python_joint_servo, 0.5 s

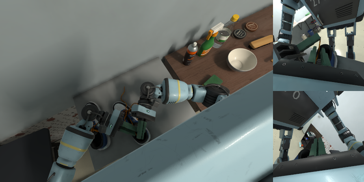R joints 66 26 -58 93 -40 82 -131, 339 0 165, -70 72 4, 50 45 74, 2. L joints 89 23 -80 81 -40 90 -132, 373 11 139, -80 -51 -32, -25 77 -59, 15. Torso joints 440. Base. Camera 307 -37 744, 33 -11 -94, -59 -80 -11
right.servo_j([1.147, 0.460, -1.011, 1.620, -0.693, 1.433, -2.291])
right.gripper.move(0.002)
left.servo_j([1.562, 0.404, -1.404, 1.408, -0.694, 1.575, -2.310])
left.gripper.move(0.015)
torso.move(0.440)
base.move(0.000, 0.000, 0.000)

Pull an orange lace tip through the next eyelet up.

right.gripper.move(0.000)
left.servo_j([1.563, 0.404, -1.405, 1.408, -0.695, 1.575, -2.306])
left.gripper.move(0.006)
